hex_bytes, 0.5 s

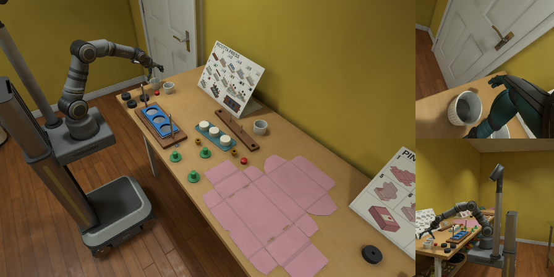R -335 815 1378, 0 100 0, 54 0 84, 81, tips 13 -22 96, 18 102 97, 4 102 98. Base. Camera 1780, 0 71 71, 100 0 0

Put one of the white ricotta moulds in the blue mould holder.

8177F985580C7F77EB000800800800800800800800800800800800800
